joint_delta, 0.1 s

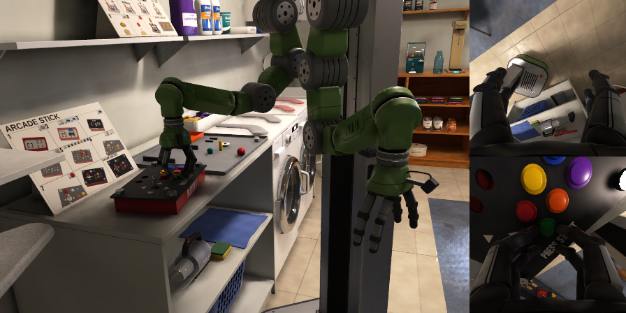R joints -15 -21 62 64 131 133 -47, 450 -99 75, 0 0 -100, -98 -22 0, 26, tips 18 -20 146, 18 22 147, -18 20 146, -18 -20 146. L joints 89 -23 17 124 105 165 -141, 86 439 75, 0 0 -100, 92 39 0, 126, tips 18 74 147, 18 -74 147, -18 -74 147, -18 74 147. Torso joints 814. Base. Camera 568 1068 477, -24 -93 -29, -96 27 -5

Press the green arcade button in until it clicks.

R501502493501505493504494t500502499i500496499m500497499r500503499
